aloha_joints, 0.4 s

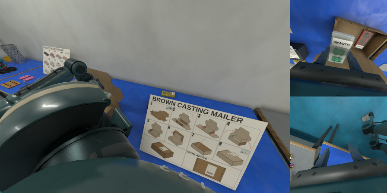R joints 110 101 -116 133 82 -76 -32, 315 -367 142, 19 10 -98, -90 41 -13, 60. L joints 107 144 -93 126 81 -90 10, 143 561 181, 23 12 -97, -46 89 0, 56. Torso joints 387. Base. Head 52 40. Camera 82 67 544, 47 60 -64, 78 -62 0
[1.875, 2.505, -1.621, 2.206, 1.406, -1.564, 0.170, 0.50, 1.923, 1.756, -2.031, 2.328, 1.423, -1.321, -0.562, 0.54, 0.387, 0.000, 0.000, 0.000, 0.902, 0.701]

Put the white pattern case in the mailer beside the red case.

[1.918, 2.520, -1.783, 1.967, 1.325, -1.410, -0.089, 0.46, 1.921, 1.756, -2.034, 2.327, 1.420, -1.317, -0.563, 0.54, 0.388, 0.000, 0.000, 0.000, 0.901, 0.701]
